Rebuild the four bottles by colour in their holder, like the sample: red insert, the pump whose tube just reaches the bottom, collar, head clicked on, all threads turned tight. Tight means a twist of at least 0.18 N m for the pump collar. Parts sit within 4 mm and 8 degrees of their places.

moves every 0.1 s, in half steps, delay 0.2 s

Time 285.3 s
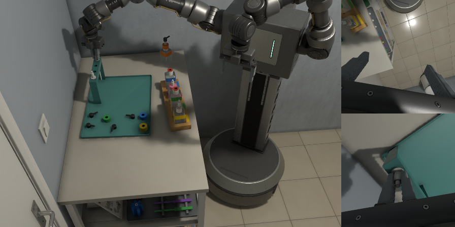C544 R388776645500600500595500469013e451691659 L556722531500600500588500453110e622643559

R502370500
R504370498
R508372499500498498500
R519378496500494498500
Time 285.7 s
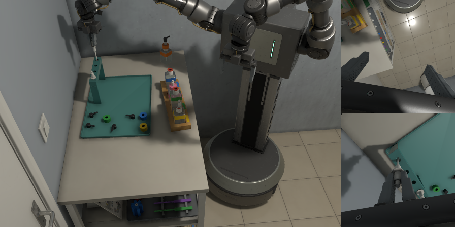C544 R388754645499600499595500469013e455682652 L556722531500600500588500453110e622643559

R551404491502482500500
R586436486502470500500
R612472483500462498500e582410585
R625500480500458498500
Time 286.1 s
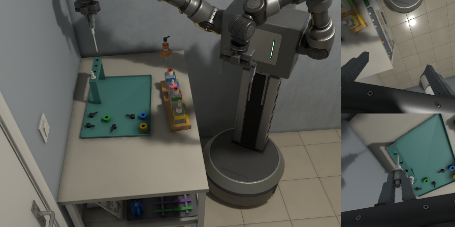C544 R393729643499600500597501475013e463670644 L555722531500600500588500453110e622643559

R627514472500454500500
R624518464500452498500
R619520456500452498500
R618518447500454498500e520506558
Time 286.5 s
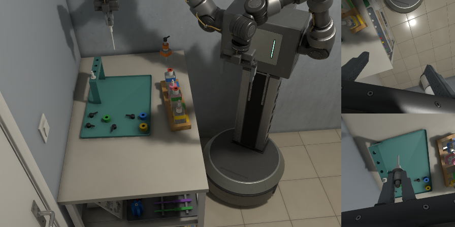C544 R422727638499600500599501510013e482654670 L556722531500600500588500453110e622643559

R618518441500454498500
R615518439500452498500
R609518431498452498500e485512505
R604518424498452498500e473514487
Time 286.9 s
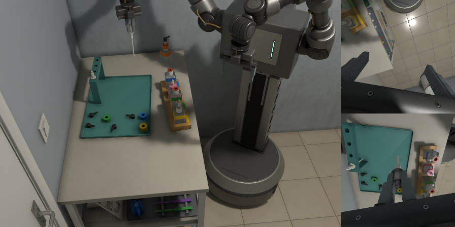C544 R448731627499600501590501544013e486654679 L556722531500600500588500453110e622643559

R598520419498454498500e467512465
R599520411500454498500e465508444
R594518407498454496500e463506424
R590518402498454496500e461510408
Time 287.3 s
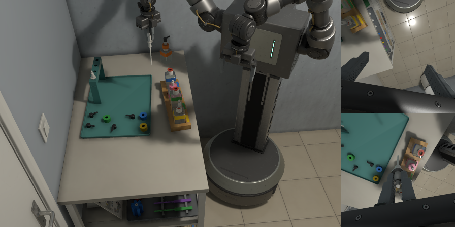C544 R470735611499600500569501572013e481655672 L556722531500600500588500453110e622643559

R584518406498456498500e470510399
R573518413498462498500e478512399
R555522435498472496500e476520417
R532526461498484496500e473524445
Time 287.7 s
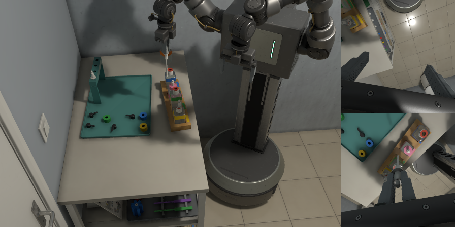C544 R489738592499600501541500591013e476656651 L556722531500600500588500453110e622643559

R514520483498494498500e482518474
Re493510491
hold
hold
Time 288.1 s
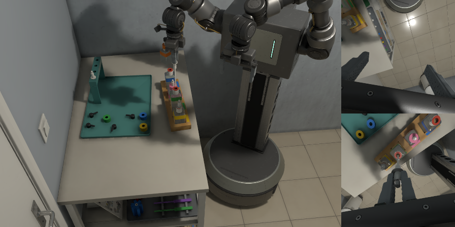C544 R495743585500600500532500595013e472660643 L556722531500600500588500453110e622643559

hold
hold
hold
R500500500
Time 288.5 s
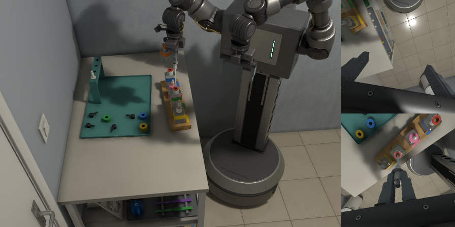C544 R495742585500600500532500595013e472660643 L556722531500600500588500453110e622643559

R500500500
hold
hold
R500526500
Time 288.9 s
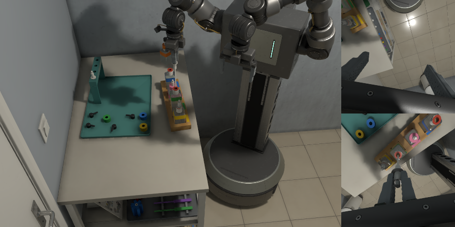C544 R495742585500600500532500595013e472660643 L556722531500600500588500453110e622643559

R502556500
R500582500
R500596500
R500594500e466548456
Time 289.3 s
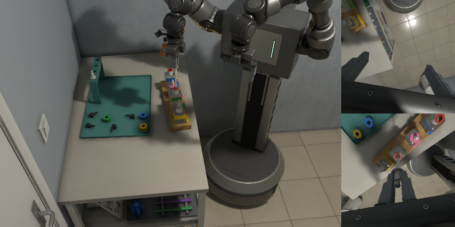C544 R495751585500600500532500595013e470662641 L556722531500600500588500453110e622643559

R500584500
R502570500
R502556500
R502548500
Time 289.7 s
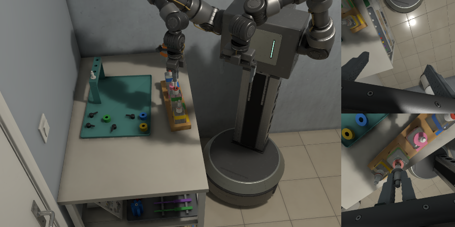C544 R495770584500600500532500595013e464671631 L556722531500600500588500453110e622643559

R500542500
R500526500
hold
hold
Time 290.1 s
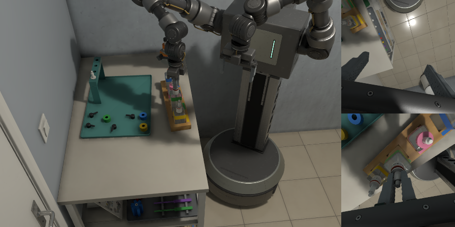C544 R495781585500600500532500595013e462677625 L556722531500600500588500453110e622643559

hold
R500500500
R500500500500500500527
hold
hold
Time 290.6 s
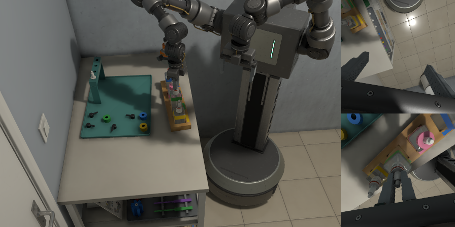C544 R495781585500600500532500595013e461678625 L556722531500600500588500453110e622643559

hold
hold
hold
R500496500
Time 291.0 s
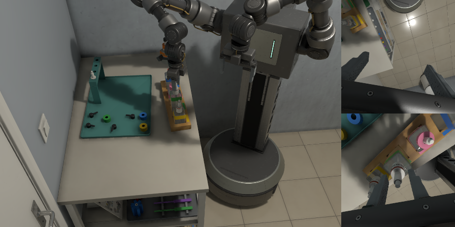C544 R495781585500600500532500595040e461678625 L556722531500600500588500453110e622643559

R500476500
R500452500
R502430500e514464540
R502414500e518460546
R500400500
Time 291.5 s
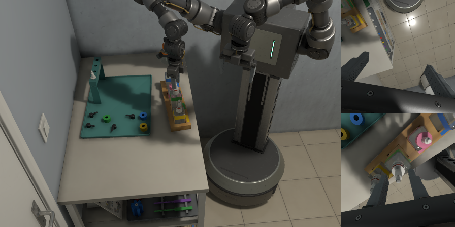C544 R495774584500600500532500595040e463673630 L556722531500600500588500453110e622643559

R500394500
R500394500
R500402500
R502420500e528470525
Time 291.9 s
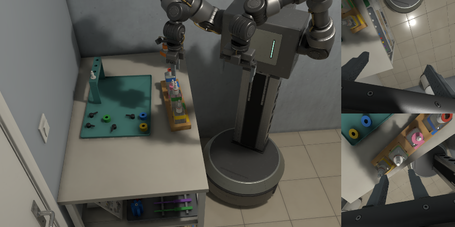C544 R495752584500600499532500595040e470662641 L556722531500600500588500453110e622643559

R500444500
R498472500
hold
hold
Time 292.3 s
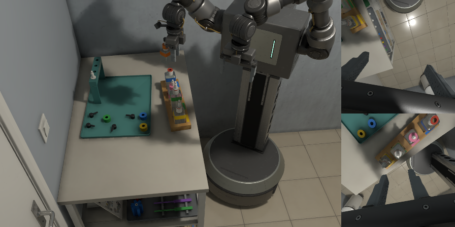C544 R495737585500600500532500595040e474658645 L556722531500600500588500453110e622643559

hold
hold
hold
hold
hold
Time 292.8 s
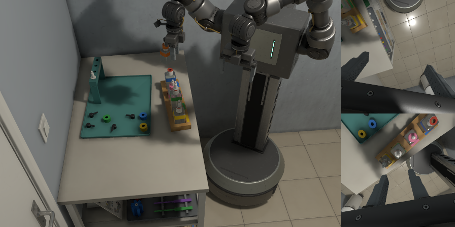C544 R495736585500600500532500595040e475657646 L556722531500600500588500453110e622643559

hold
B504500504
B515500515
B525501527
L497506488 B527501532
B517501521
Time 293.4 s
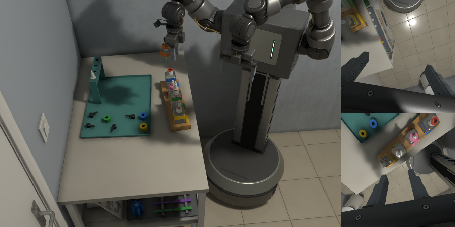C544 R495735581500600499530501595040e472657636 L556721528500600499589500455110e622643555

L502500498
R506494519
hold
hold
